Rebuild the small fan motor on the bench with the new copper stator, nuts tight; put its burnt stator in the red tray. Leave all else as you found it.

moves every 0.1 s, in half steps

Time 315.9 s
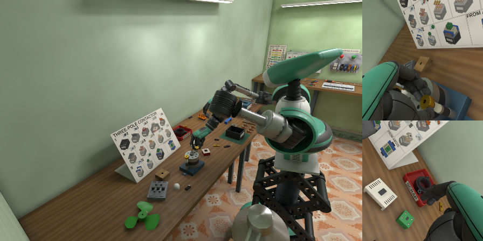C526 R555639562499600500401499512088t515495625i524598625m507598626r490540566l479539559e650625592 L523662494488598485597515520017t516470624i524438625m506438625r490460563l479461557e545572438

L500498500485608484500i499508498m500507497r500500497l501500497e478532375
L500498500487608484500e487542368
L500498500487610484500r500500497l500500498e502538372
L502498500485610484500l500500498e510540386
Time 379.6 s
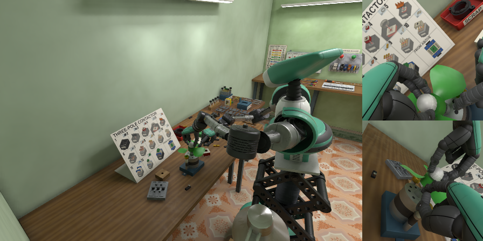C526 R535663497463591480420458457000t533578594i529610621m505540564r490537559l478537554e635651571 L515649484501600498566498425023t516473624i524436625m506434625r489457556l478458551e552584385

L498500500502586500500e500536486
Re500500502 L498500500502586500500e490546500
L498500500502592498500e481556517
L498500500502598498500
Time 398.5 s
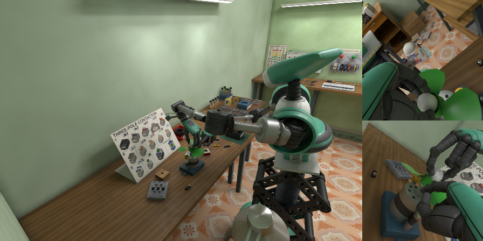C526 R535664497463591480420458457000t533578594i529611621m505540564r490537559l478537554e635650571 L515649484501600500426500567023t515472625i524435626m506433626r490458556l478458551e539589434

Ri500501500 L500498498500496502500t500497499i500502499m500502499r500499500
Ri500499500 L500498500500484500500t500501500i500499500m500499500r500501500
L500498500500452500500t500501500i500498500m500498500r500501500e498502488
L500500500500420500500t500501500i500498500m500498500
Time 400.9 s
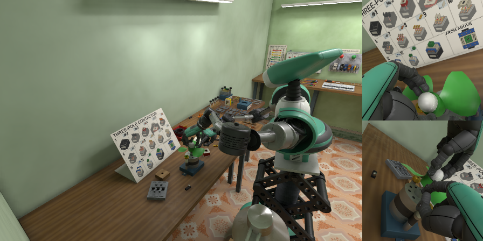C526 R535663497463591480420458457000t533578594i529610621m505540564r490537559l478537554e635651571 L515649483501600501599499490036t515479625i524428626m507428626r490460566l478461560e545584396

L500500500498384500500
L500500500498386500500e480478609
L502500500498386498500
L502500500498386496500e495486596
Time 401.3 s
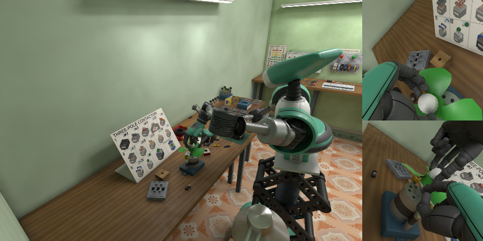C526 R535664497463591480420458457000t533578594i529610621m505540564r490537559l478537554e635651571 L514649483499600501576499566036t515479625i524428626m507428626r490460566l478461560e541580417

L504502502498384496500e505476590
L502498502498392498500e511472584
L500496502498416498500
L500498500500438498500e505496534
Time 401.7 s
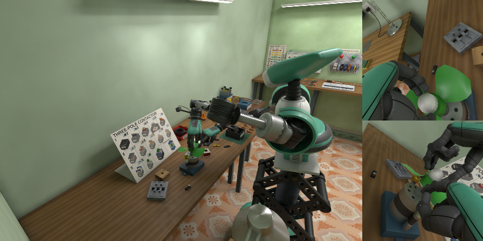C526 R535663497463591480420458457000t533578594i529610621m505540564r490537559l478537554e635650571 L515649484500600500512500599036t515479625i524428626m507428626r490460566l478461560e542577433

L502502498500446498500e507492528
L502500500500450500500e521462541
L500498500500466500500e525456537
hold
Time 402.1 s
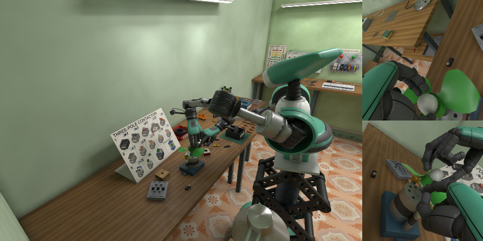C526 R535663497463591480420458457000t533578594i529610621m505540564r490537559l478537554e635650571 L515649484500600500478500598036t515479625i524428626m507428626r490460566l478461560e545571440

hold
hold
L500500500500500500500
hold
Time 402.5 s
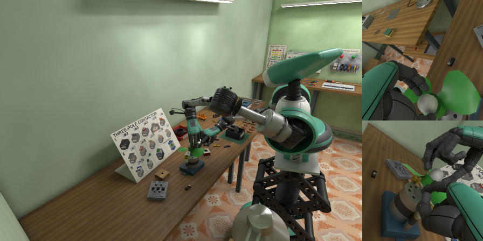C526 R535664497463591480420458457000t533578594i529610621m505540564r490537559l478537554e635650571 L515649483500600500477500597036t515479625i524428626m507428626r490460566l478461560e546571440

Lt500494500i500505500m500505500
L500498500t500493500m500506500
Lt500493500i500506500m500506500
Lt500499500i500503500m500506500
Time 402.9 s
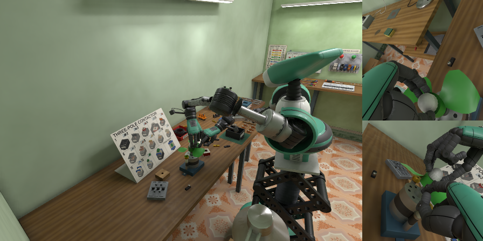C526 R535664497463591480420458457000t533578594i529610621m505540564r490537559l478537554e635650571 L515649484500600500477500597027t515474625i524432626m507433626r490460566l478461560e546571441

Lt501495499m500502499
Lt501489497i499504499m500504498r500500498l501499498
Lt502483495i499506498m499505497r500500497
Lt501483495i499507498m499507497l501499497
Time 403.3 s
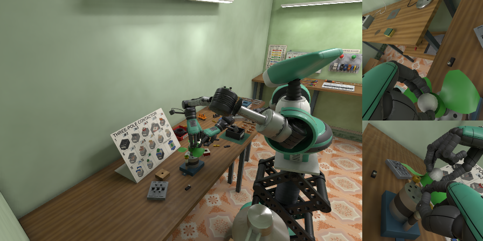C526 R535664497463591480420458457000t533578594i529610621m505540564r490537559l478537554e635650571 L515649484500600500477500597025t515473625i524433626m506433626r490460564l479461558e546571441

Li499508498m500508497r500500497
Lr500500497l500500498
L502500498500516500500r500500497l500500498
L502500498500552500500r500500497l500500498
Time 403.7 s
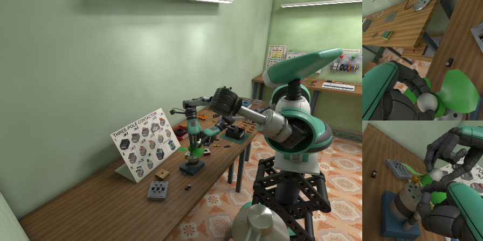C526 R535664497463591480420458457000t533578594i529610621m505540564r490537559l478537554e635650571 L515649483501600500485500599024t515473624i524434626m507434625r490460561l479460555e546570440

L500500498500584500500e511468478
L500500498500598500500r500499497l500499498
L500500498500600502500e500484444
L500500500500602502500e489506422
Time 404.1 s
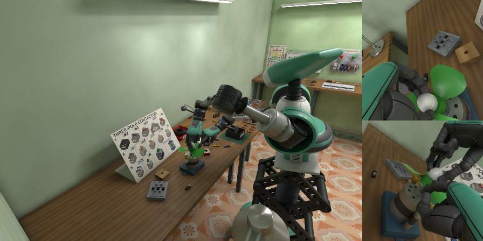C526 R535663497463591480420458457000t533578594i529610621m505540564r490537559l478537554e635650571 L515649483500600500552500585024t515473624i524434626m507434625r490459558l478459553e547565433

L500500500500602500500r500499498l500499498e483528407
L500500498500600500500
L500498498500600500500e496534398
L500498500500600502500r499498499
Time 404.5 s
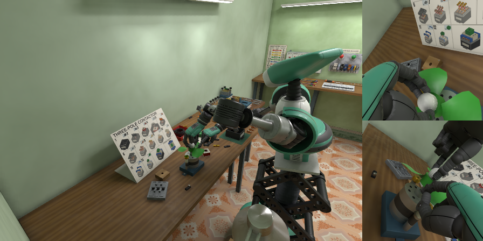C526 R535664497463591480420458457000t533578594i529610621m505540564r490537559l478537554e635650571 L515649483501600500596499528024t515473624i524434626m507434625r490458556l478458551e545570413

L500500500502600502500e510550394
L500498498502600500500
L498498498502586500500
L498498498502548502500
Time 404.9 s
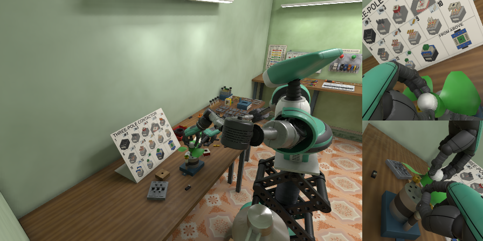C526 R535664497463591480420458457000t533578594i529610621m505540564r490537559l478537554e635650571 L515649483500600500594500465024t515473624i524434626m507434625r490457556l478458551e548579393

hold
L500498500500500500500
hold
hold
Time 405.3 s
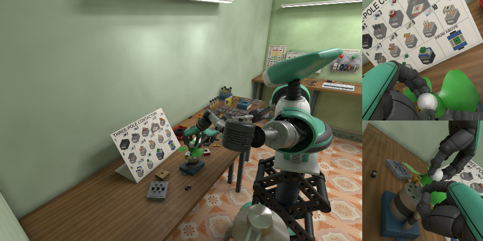C526 R535664497463591480420458457000t533578594i529610621m505540564r490537559l478537554e635650571 L515649484500600500593500463024t515473624i524434626m507434625r490457556l478458551e549580391

L500498500500540498500t501481495i499509497m499509497
Ri499500500 L500498500500578498500t502472490i498514496m499514495r500500501e518538451
L500498498500592500500t503468488i498516495m499515494
L500498498502588502500m499516494
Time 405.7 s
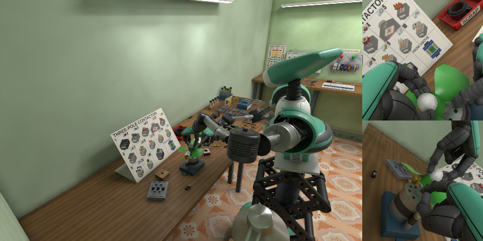C526 R535663497463591480420458457000t533578594i529610621m505540564r490537559l478537554e635650571 L515649483501600499564499423023t515472624i524434625m506434625r490457556l478458551e552585385

L500498500502586500500
L500498502502586500500r500500499
Re498500500 L500498502502590500500e484538513
L500498500500594500500
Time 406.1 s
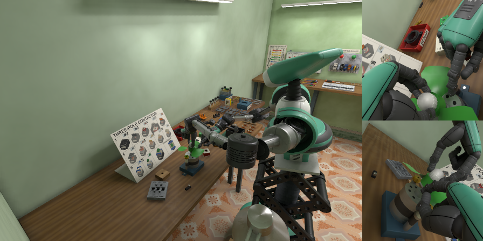C526 R535664497463591480420458456000t533578594i529610621m505540564r490537559l478537554e635650571 L515649483500600500507500400022t517471624i524434625m505434626r490457556l478458551e551591384

L500498500500598498500
L502496502502600500500t499470488
L502496502502582500500
Ri497500500 L502496500502546500500
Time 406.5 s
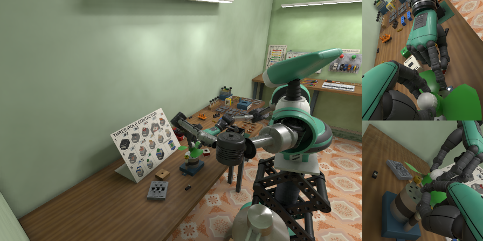C526 R535664497463591480421458456000t533578594i531610621m505540564r490537559l478537554e635650571 L514649484501600500448501414021t519471624i524434626m505435626r490457556l478458551e544595394

Lt497470488i498517494m501515493
Ri495499500
Lt496470488
L502498500
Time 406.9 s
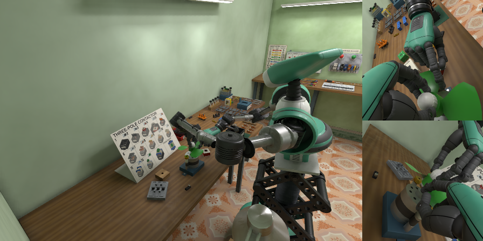C526 R535663497463591480421458456000t533578594i531610621m505540564r490537559l478537554e635650571 L514649483501600501446501416021t518471624i525434625m506435626r490457556l478458551e544596396

Ri495499501
R498498504i494498501 Lt495474491i497513496m500513495
R506480510i494499501 Lt498489497i499506499m500506498
R517456515 Lt500501500i501500500m500499500
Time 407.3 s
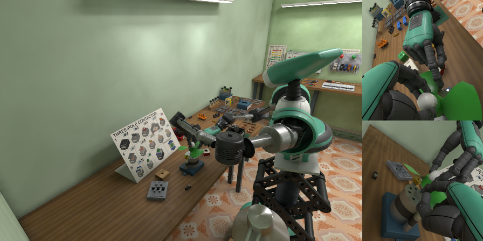C526 R536661498463591480421458456000t533578594i527610621m505540564r490537559l478537554e635650572 L515649483501600501446501416023t518472625i525434626m505434626r490457556l478458551e544596396

R525436527500506498500 Li501499500
R531430537500508496500i501500500 L500494500t501501500i500498500m500499500
R532442567502516488500i503500500 L500476500t501501500i499498500m500498500
R529462599503526480500i504500500 L498452498t500504500i500496500m500496500r500500501e502480500
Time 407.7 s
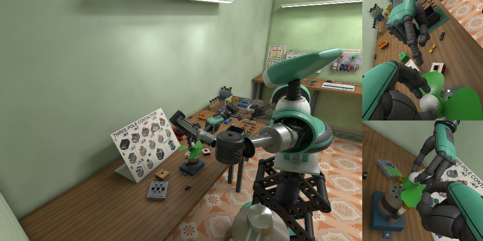C526 R543649509467593484415463463000t533578594i527610622m505540564r490537559l478537554e638644578 L514646483501600501446501416027t518474625i525432626m505432626r490457556l478458551e544595396

R528474619503534474500 L483438483498490500500t498507499i499494499m500494499r500501502l500501501e508474490
R526478625505536474500 L463434465498478500500i499496500r500502506l501502505
R526478625505536474500 L442438448500468500500t498503500m501498500r500501504l500501504
R526480623505536474500 L434446440500464500500t498501500r500501506l501502504
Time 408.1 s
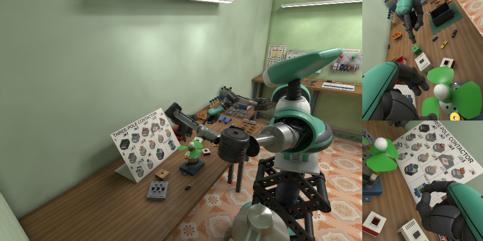C526 R549645534481598493403480485000t533578594i529610622m505540564r490537559l478537554e645636586 L506633476501600500461501408039t516480624i524427626m506426626r490459561l478460555e546591392

R524480623505536474500 L432452436500462500500r500501505l501502503
R524482623507536474500 L434454440500462500500r500502503l501501503
R522484607505530476500e508478512 L444462450500468500500r500500502e510486488
R517486583503524482500e508474512 L459470463498476500500r500500501
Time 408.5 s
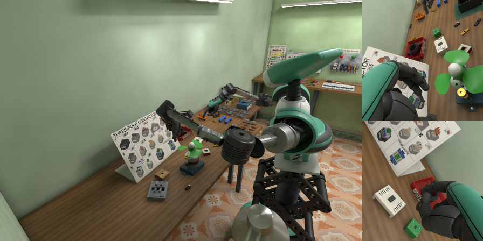C526 R554642556495600498400495505000t533578594i529610622m505540564r490537559l478537554e650629591 L494625465501600501483501402038t515480624i524427626m506427626r490460565l479462558e548589388

R510492548504514490500e504478510 L475482479l500500501
R505496520 L490492492500496500500
hold
Ll500499501
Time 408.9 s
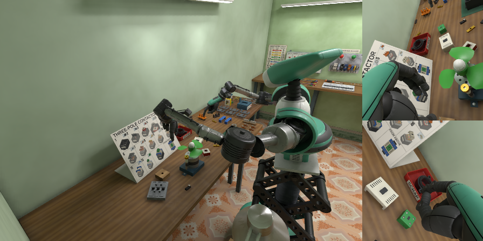C526 R555641562500600500401500512000t533578594i529610622m505540564r490537559l478537554e651626592 L491623462501600501488501401038t515480624i524427626m506427626r490460566l478462559e549588388

L502500500
hold
hold
hold
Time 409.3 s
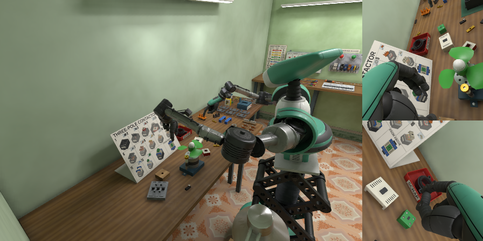C526 R555641562500600500401500512000t533578594i529610622m505540564r490537559l478537554e651626592 L491623462501600500488501401038t515480624i524427626m506427626r490460566l478461560e549588388

hold
